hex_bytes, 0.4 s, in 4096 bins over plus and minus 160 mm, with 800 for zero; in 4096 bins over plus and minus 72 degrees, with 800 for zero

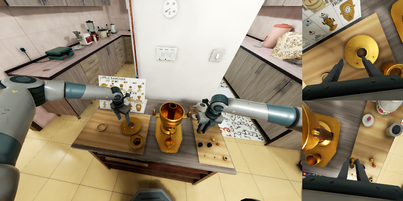R 326 604 353, 0 100 1, 100 0 -1, 23. L -207 639 465, 0 100 0, 88 0 -47, 74. Camera 1512, 0 68 73, 100 0 0

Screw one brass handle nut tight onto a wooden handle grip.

8F05963AE7FF7FA6D1FFF8008018008008008006B1
